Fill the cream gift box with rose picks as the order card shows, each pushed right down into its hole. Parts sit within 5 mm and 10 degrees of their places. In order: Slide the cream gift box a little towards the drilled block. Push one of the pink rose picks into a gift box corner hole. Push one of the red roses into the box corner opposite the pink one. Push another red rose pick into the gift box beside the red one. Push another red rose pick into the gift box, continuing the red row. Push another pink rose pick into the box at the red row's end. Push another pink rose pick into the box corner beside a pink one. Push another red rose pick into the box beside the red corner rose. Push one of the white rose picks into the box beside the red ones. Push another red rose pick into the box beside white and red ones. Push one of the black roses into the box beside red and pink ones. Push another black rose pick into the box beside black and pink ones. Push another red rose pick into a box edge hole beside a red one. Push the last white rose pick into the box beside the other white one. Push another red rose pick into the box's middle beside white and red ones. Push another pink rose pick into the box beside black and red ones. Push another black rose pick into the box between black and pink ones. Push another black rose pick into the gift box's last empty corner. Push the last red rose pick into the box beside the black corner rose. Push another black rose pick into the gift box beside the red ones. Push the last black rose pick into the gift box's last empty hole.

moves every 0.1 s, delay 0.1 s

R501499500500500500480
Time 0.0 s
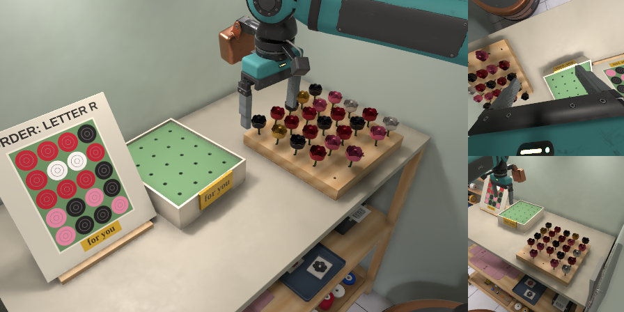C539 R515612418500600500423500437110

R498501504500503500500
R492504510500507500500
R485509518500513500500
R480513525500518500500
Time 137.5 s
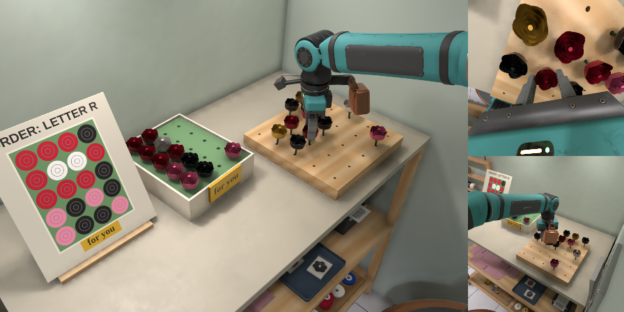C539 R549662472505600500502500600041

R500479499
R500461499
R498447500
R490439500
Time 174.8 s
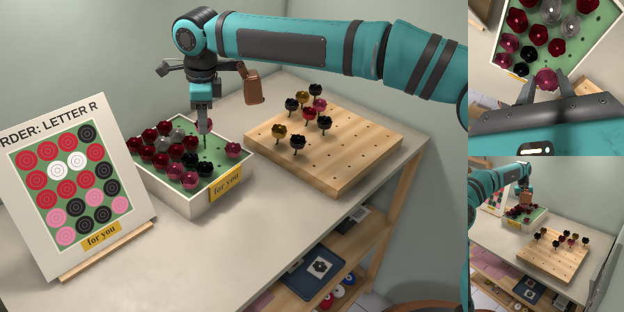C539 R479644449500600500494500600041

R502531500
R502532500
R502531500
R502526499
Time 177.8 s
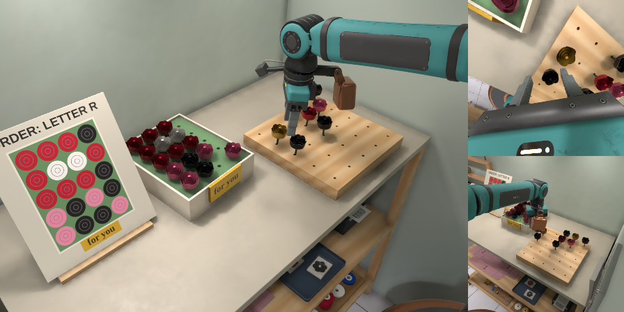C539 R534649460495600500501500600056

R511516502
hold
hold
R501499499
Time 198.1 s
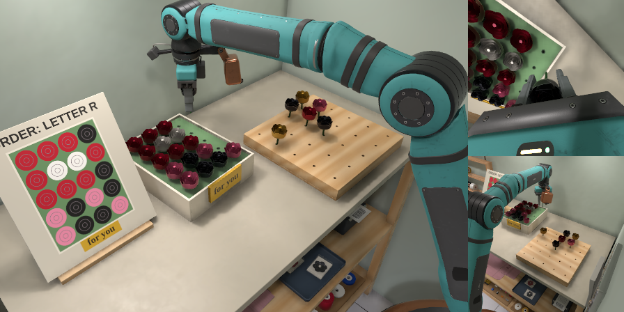C539 R470648483500600500494500600041

R556501501
R556501501
R557501501
R557501501
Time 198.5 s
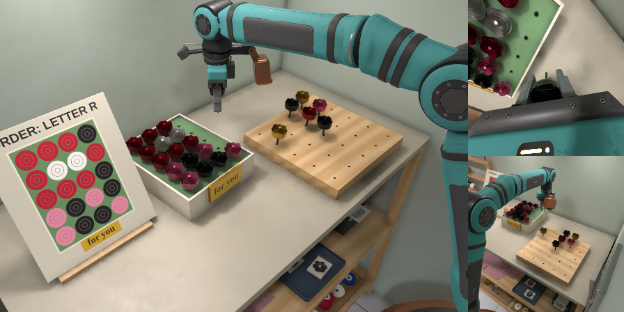C539 R489648483499600500494500600041

R556504500
R552512500
R545521500
R531529500
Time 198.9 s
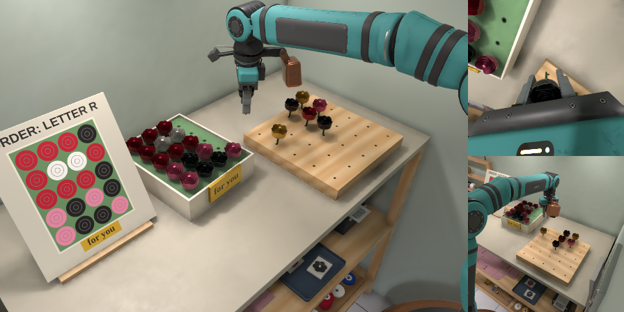C539 R509651483499600500494500600041

R518531500
R508525500
R503517500
R501508499
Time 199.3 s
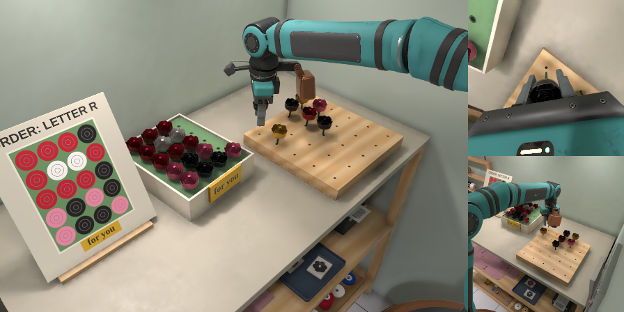C539 R516661484500600500494500600041

R501504499
hold
hold
hold
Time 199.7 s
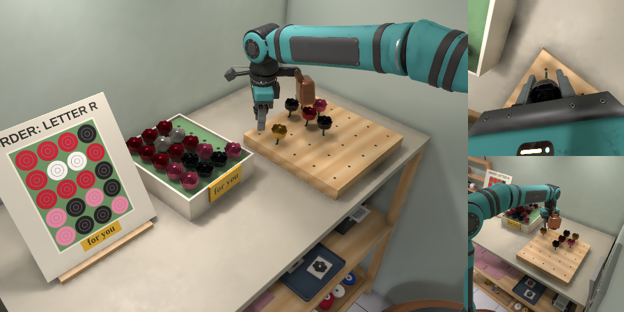C539 R516663483500600500494500600041

hold
hold
R500499499
R499499499
hold
R500499499
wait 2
R500501499
R500503499
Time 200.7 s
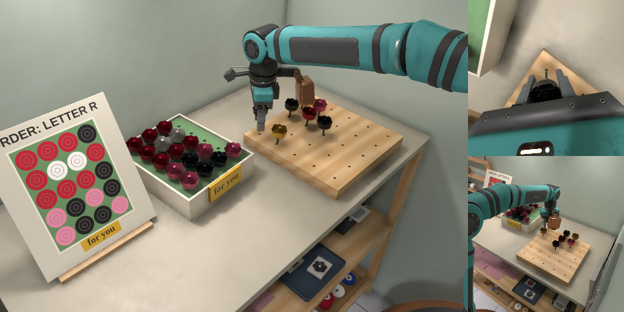C539 R515663483500600500494500600041

R500505500
R501505500
R501506500
R501507499
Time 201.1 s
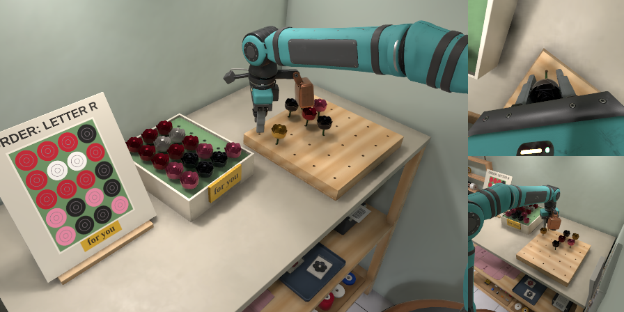C539 R515665483500600500494500600041

R500509499
R500510499
R501510500
R501508500
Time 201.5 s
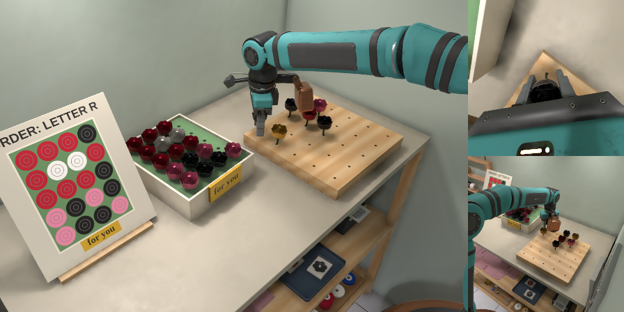C539 R515668483500600500494500600041

hold
hold
R501499499
hold
hold
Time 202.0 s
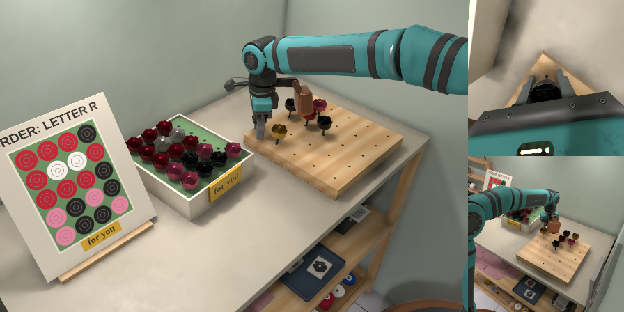C539 R515670483500600500494500600041

hold
R500499500500500500516
hold
hold
hold
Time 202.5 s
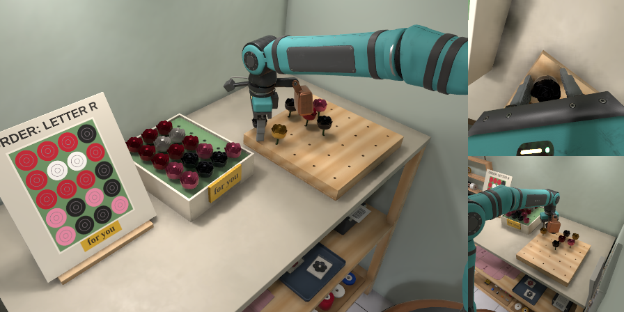C539 R515670483500600500494500600057

R501495499
R501490499
R501484499
R501480499
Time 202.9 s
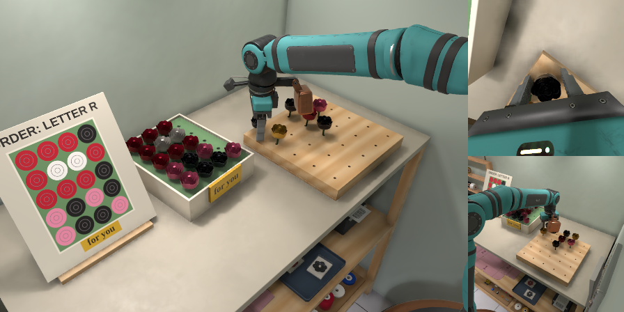C539 R515669483500600500494500600057

R501480499
R501484500
R500489500
hold
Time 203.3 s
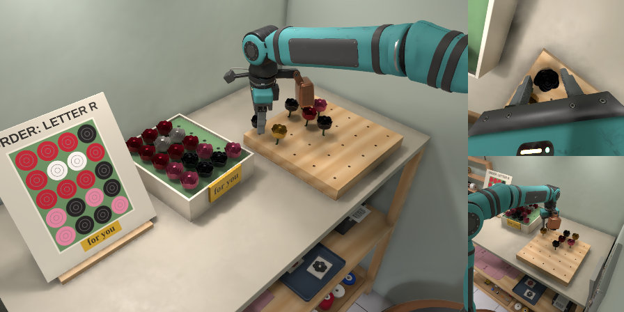C539 R515663483500600500494500600057

R501497499
R501498499
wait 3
R500499500500500498500
R499499500501500496481
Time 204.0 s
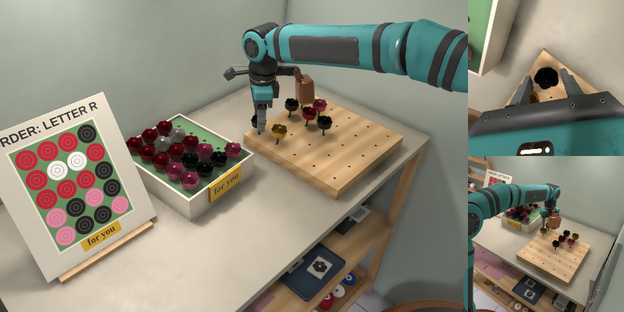C539 R515662483500600500494500600057

hold
hold
hold
hold
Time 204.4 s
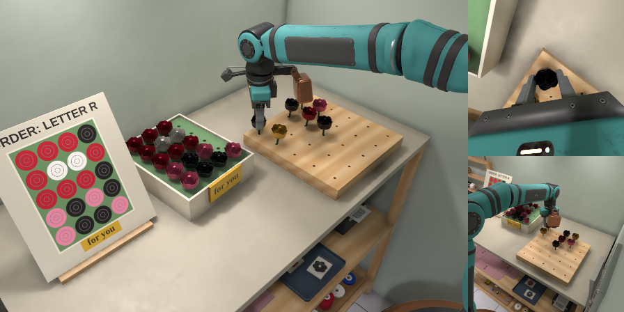C539 R515662483504600501494500600041

R501498499500500500496
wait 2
R501490500
R501479500
R500461500
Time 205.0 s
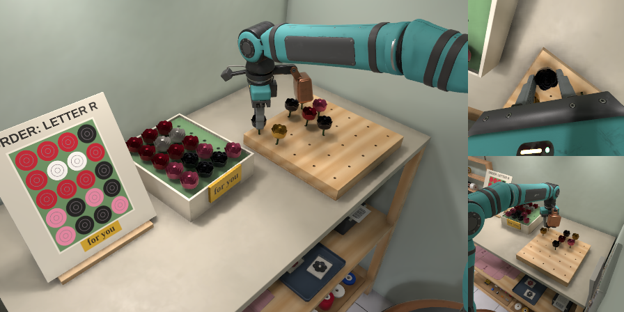C539 R515661483504600500494500600041

R498447499
R490439499
R480439499
R463450499
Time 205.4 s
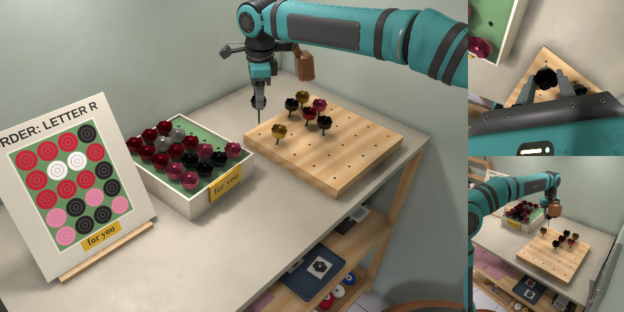C539 R512641483504600501494499600041

R449463498499500501500
R439479498499500502500
R433490498
R432497498500500503500
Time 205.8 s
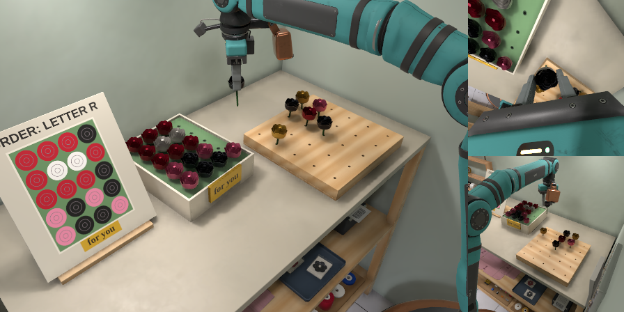C539 R493631483503600500494500600041

R431499498
R432500498
R435502498
R446509498
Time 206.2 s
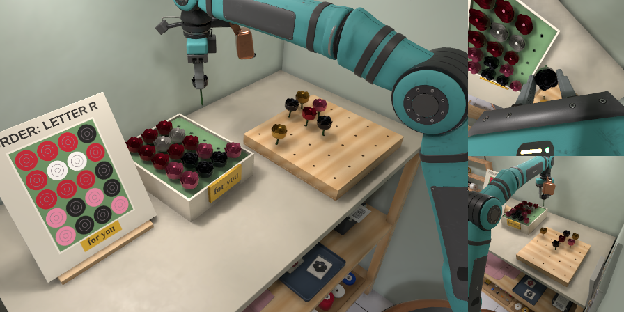C539 R470631483501600500494500600041

R460515499
R478517499
R492515500
R500510500500500501500
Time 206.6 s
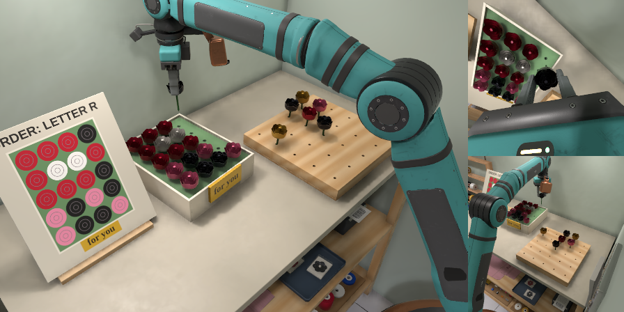C539 R459637483501600500494500600041

R502505500
R501501500
hold
hold
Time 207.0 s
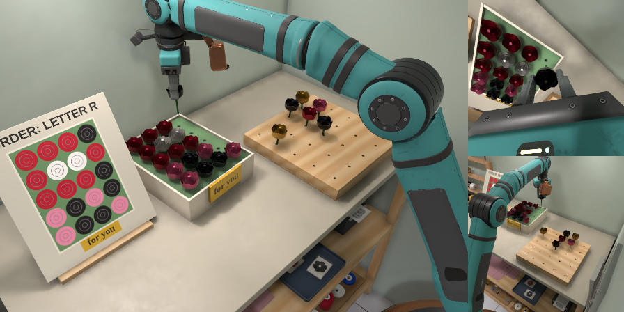C539 R459639483500600500494500600041

hold
hold
R503498500
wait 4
R501507500
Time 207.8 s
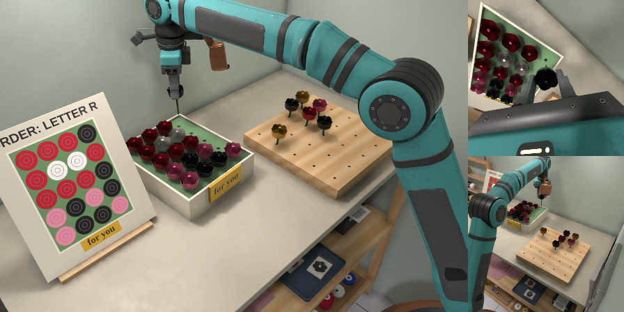C539 R459639483500600500494500600041

R500514500
R500518500
R500516500
R501511499
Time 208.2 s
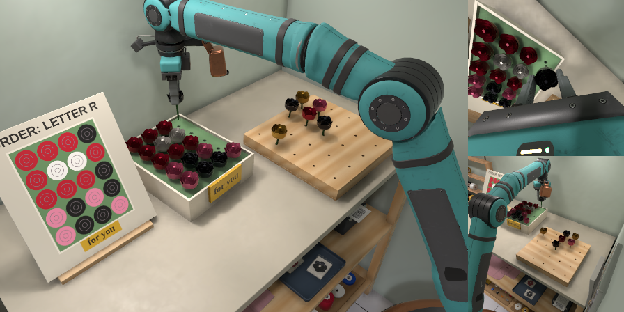C539 R459643483500600500494500600041

hold
R501502500
hold
hold
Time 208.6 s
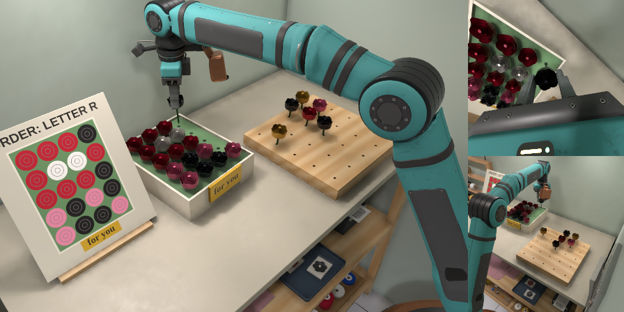C539 R459646483500600500494500600041

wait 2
R502502500
R501506500
R502514500
R502522499
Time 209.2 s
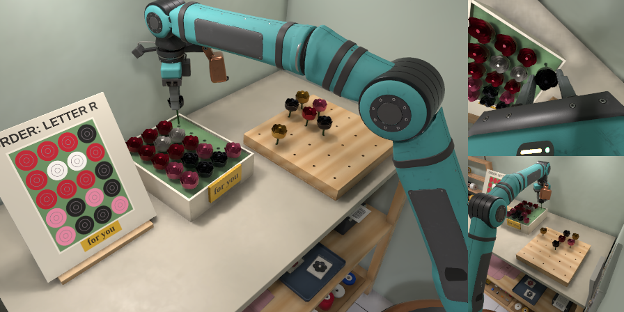C539 R459648483500600500494500600041

R503528499
R503530500
R503526500
R502520500
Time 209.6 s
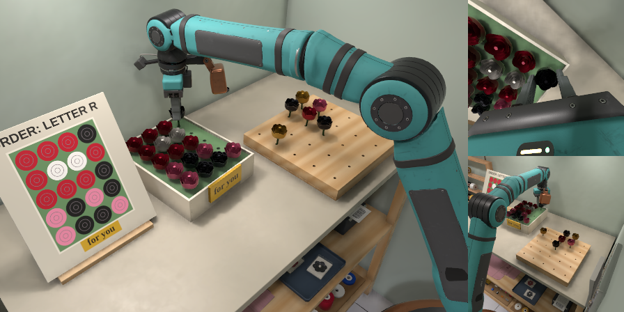C539 R459656483500600500494500600041

R502510500
hold
R501500500
hold
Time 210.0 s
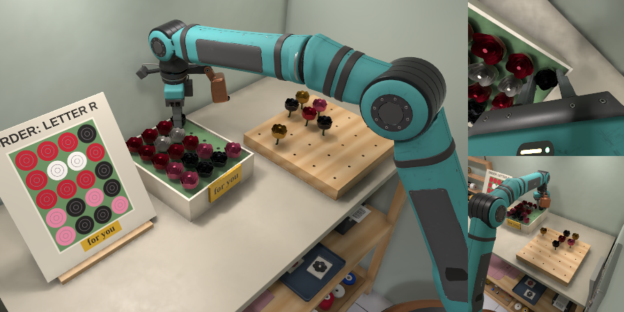C539 R460661483500600500494500600041

hold
R501500500500500500515
hold
hold
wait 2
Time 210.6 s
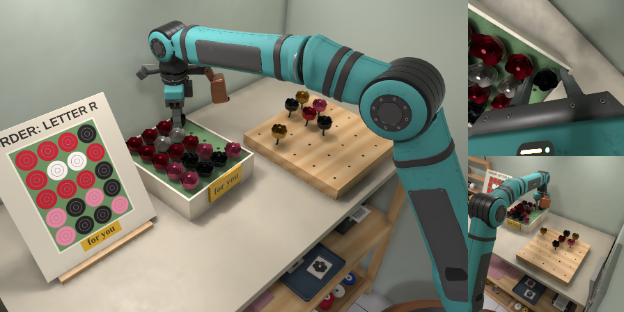C539 R460662483500600500494500600056

hold
R501490500
R502480500
R505467500
R512461501
